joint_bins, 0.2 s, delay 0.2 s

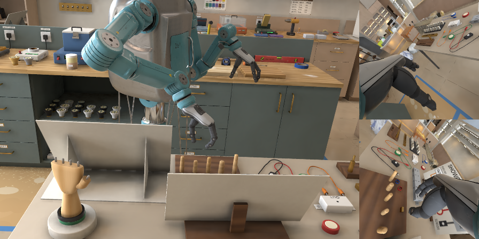R joints 42 80 -81 131 13 -58 86, 345 -332 167, 0 0 -100, 99 -14 0, 42, tips 15 18 124, 24 75 125, 6 75 125. L joints 10 6 -15 141 -3 -112 15, 370 176 278, 0 0 -100, -100 0 0, 96, tips 15 12 123, 21 -106 124, 4 -106 125. Torso joints 449. Base. Camera 645 -1321 686, -33 86 -39, 92 38 5

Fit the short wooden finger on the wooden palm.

114 114 125 116 105 127 140 111 128 128 128 128 128 128 128 128 128 128 128 128 128 128 128 128 255 128 128 128 128 128 128 128 128 128 128 128 128 128
